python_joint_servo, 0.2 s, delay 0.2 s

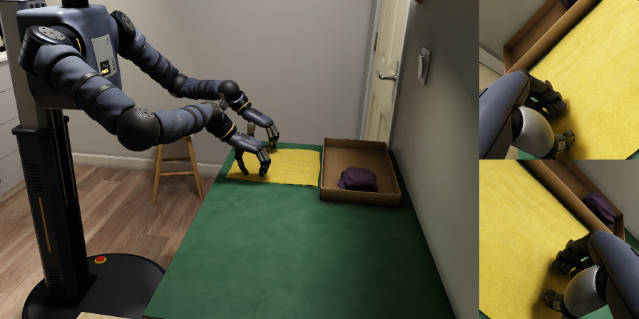R joints 63 29 -90 102 20 -70 80, 564 -46 818, 14 2 -99, 98 10 14, 29, tips 15 25 124, 21 69 125, 4 69 125, -12 70 122, -28 72 109. L joints 33 36 -46 104 23 -62 36, 578 153 818, 14 -3 -99, -96 24 -14, 29, tips 15 -25 124, 21 -69 125, 4 -70 125, -12 -70 121, -28 -72 109. Torso joints 678. Base. Camera 664 -1241 1360, -11 91 -39, 99 12 1
right.servo_j([1.103, 0.498, -1.564, 1.772, 0.344, -1.218, 1.393])
right.gripper.move(0.029)
right.move_thumb(0.015, 0.025, 0.124)
right.move_index(0.021, 0.069, 0.125)
right.move_middle(0.004, 0.069, 0.125)
right.move_ring(-0.012, 0.070, 0.122)
right.move_little(-0.028, 0.072, 0.109)
left.servo_j([0.569, 0.633, -0.805, 1.810, 0.406, -1.080, 0.623])
left.gripper.move(0.029)
left.move_thumb(0.015, -0.025, 0.124)
left.move_index(0.021, -0.069, 0.125)
left.move_middle(0.004, -0.070, 0.125)
left.move_ring(-0.012, -0.070, 0.121)
left.move_little(-0.028, -0.072, 0.109)
torso.move(0.678)
base.move(0.000, 0.000, 0.000)

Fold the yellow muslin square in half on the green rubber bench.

right.servo_j([1.094, 0.507, -1.564, 1.801, 0.332, -1.236, 1.403])
right.gripper.move(0.030)
right.move_thumb(0.015, 0.024, 0.125)
right.move_index(0.021, 0.070, 0.125)
right.move_middle(0.004, 0.068, 0.125)
right.move_ring(-0.013, 0.070, 0.122)
left.servo_j([0.548, 0.644, -0.802, 1.844, 0.390, -1.093, 0.642])
left.gripper.move(0.030)
left.move_index(0.021, -0.069, 0.126)
left.move_middle(0.004, -0.070, 0.126)
left.move_ring(-0.012, -0.069, 0.121)
